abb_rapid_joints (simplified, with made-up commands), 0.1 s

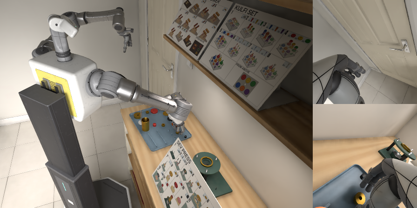R joints 37 55 -59 83 -136 99 -35, 498 -430 34, 0 0 -100, -32 -95 0, 35, tips 14 25 134, 25 77 135, 7 76 135, -11 43 72. L joints 97 47 -71 92 -112 93 -97, 662 82 488, 0 0 -100, -94 -35 0, 104, tips 9 10 133, 25 -112 135, 6 -113 135, -11 -113 131. Torso joints 924. Base. Camera -555 -843 1083, 70 39 -59, 49 -87 1
T_ROB_R: MoveAbsJ [36.8,54.9,-59.4,83.4,-135.9,99.1,-34.6], v10, fine, tool0;
T_ROB_R: g_MoveTo 35.2;
T_ROB_R: Set_thumb [14.4,25.1,133.9];
T_ROB_R: Set_index [25.3,76.8,135.5];
T_ROB_R: Set_middle [7.0,76.2,134.9];
T_ROB_R: Set_ring [-10.6,43.4,71.5];
T_ROB_L: MoveAbsJ [97.3,47.0,-70.8,91.7,-112.2,93.3,-96.9], v10, fine, tool0;
T_ROB_L: g_MoveTo 103.7;
T_ROB_L: Set_thumb [8.8,9.9,133.1];
T_ROB_L: Set_index [24.9,-112.5,134.8];
T_ROB_L: Set_middle [6.5,-112.6,135.3];
T_ROB_L: Set_ring [-11.4,-113.2,131.3];
Set_torso [924.1];
Set_base [0.0,0.0,0.0];

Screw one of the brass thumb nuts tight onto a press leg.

T_ROB_R: MoveAbsJ [36.3,53.9,-59.9,81.9,-136.7,97.8,-34.5], v100, fine, tool0;
T_ROB_R: g_MoveTo 35.6;
T_ROB_R: Set_thumb [14.7,24.8,134.0];
T_ROB_R: Set_index [25.3,77.0,135.5];
T_ROB_R: Set_middle [7.0,75.9,134.9];
T_ROB_L: MoveAbsJ [97.3,47.1,-70.8,91.7,-112.2,93.3,-96.9], v10, fine, tool0;
